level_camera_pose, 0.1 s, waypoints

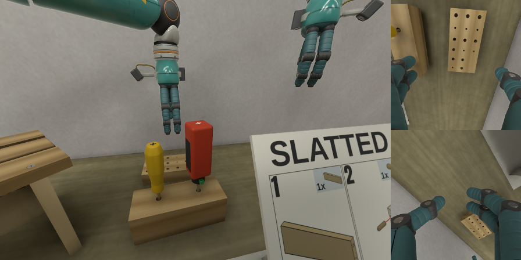R 251 10 344, 1 100 -1, -41 0 -91, 30, tips 0 -24 145, 12 23 147, -12 23 147. L -67 118 364, 1 100 -4, -20 4 98, 114, tips 0 66 146, 12 -64 147, -12 -65 147. Base. Head 0 22. Camera 1068, 0 38 93, 100 0 0
R563503336501600499459500409030t500500500i500500500m500500500 L483529341501600496480504598114t500500500i500500500m500500500 B500500500 E500500

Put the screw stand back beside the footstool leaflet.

R563503336501600499459500409031 L482548344501600497480503598113t500499500 E504500
